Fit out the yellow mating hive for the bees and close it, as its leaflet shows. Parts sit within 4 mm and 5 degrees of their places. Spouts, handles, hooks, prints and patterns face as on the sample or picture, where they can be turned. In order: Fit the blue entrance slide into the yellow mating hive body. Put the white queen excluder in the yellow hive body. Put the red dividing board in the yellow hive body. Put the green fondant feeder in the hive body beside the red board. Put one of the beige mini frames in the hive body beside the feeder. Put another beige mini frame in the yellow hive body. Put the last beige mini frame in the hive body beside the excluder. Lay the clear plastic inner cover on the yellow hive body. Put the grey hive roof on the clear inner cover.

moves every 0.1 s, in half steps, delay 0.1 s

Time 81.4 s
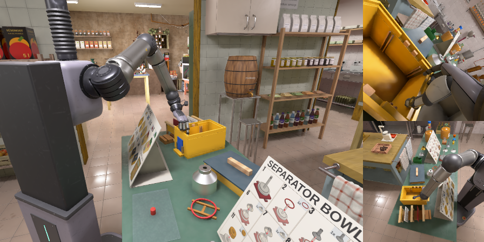C520 R498601479500600500546500411047t515499605i513580605m505537562r492534555e458494471

Rt494500500
Ri498500500
Rt494501499
Rt497500500i500499501
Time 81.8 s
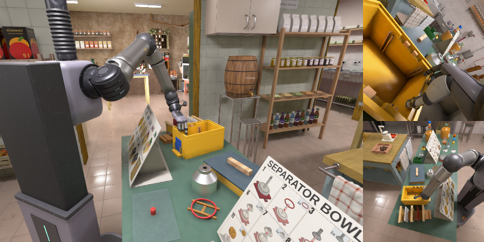C520 R497601479500600500546500411047t512498605i512580605m505537562r492534555e457493471

R500498500t499499500i500499500
R507496504t500498500i501500500
R516476510t501498500i501503500
R522442511t502498500i501504500
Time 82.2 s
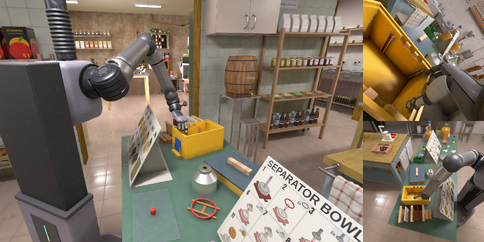C520 R498600479500600500546500411048t511497605i512580606m505537562r492534555e458494471

R525418514
R525412514
R522430511
R515456508
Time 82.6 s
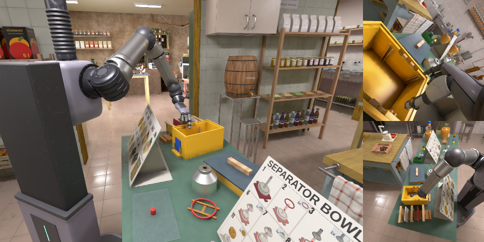C520 R502589481500600500546500411052t513496605i513583606m505537562r492534555e458488467

hold
hold
hold
hold
hold
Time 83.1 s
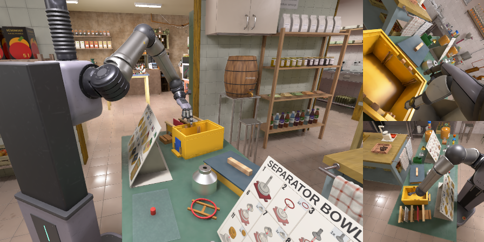C520 R503585482500600500546500411052t513496605i513583606m505537562r492534555e458486465

B502500494
B505501483
B509501471
B512501461
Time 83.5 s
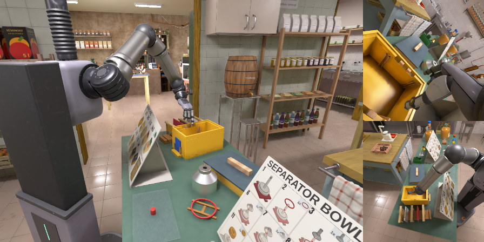C520 R506585479500600500543500410052t513496605i513583606m505537562r492534555e459486465

B515501451
B517501442
B520501434
B522501429
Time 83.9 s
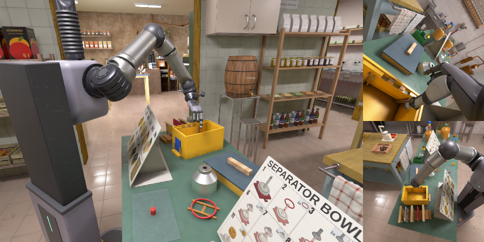C520 R518585467500600500528500404052t513496605i513583606m505537562r492534555e468486460

B523502425
B523502423
B523501422
B522501424
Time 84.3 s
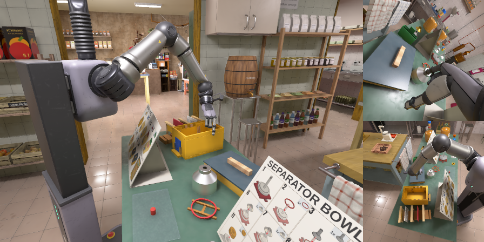C520 R531585447500600500506500400052t513496605i513583606m505537562r492534555e481486452

B521501428
B520501433
B519501439
B516501448
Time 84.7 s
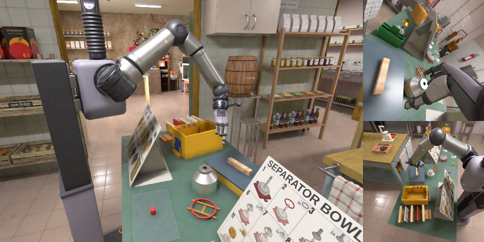C520 R539585425500600500484500401052t513496605i513583606m505537562r492534555e491486440

B512501458
B509501468
B506501479
B503501491
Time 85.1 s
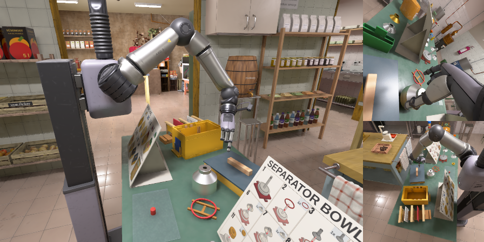C520 R541585412500600500473500404052t513496605i513583606m505537562r492534555e496485432

hold
hold
hold
hold
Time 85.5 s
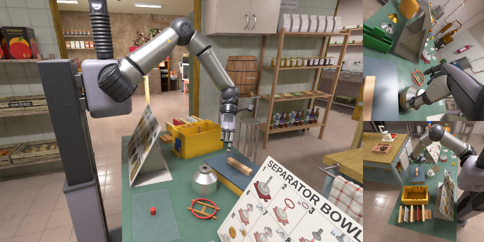C520 R541585412500600500472500404052t513496605i513583606m505537562r492534555e497486431

hold
R494500519500490500500t500507500i500494500
R489502540500480500500t500511500i500489500
R485502566500466500500t500510499i500490499
R481504584500458500500t500509499i500491499
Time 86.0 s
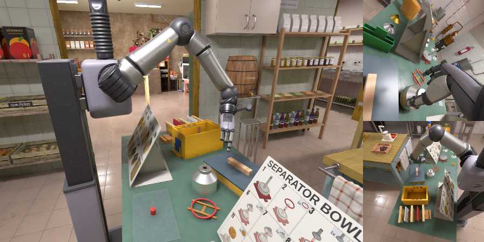C520 R541585414500600500476500403042t513502605i513576606m505537562r492534555e496485433

R478504594500452500500t500510500i500489500
R475506597500450500500t500511500i500487500e462496549
R475506597500448500500t500510500i500488500e470494534
R475508597498448500500t499509500i500489500e479494520
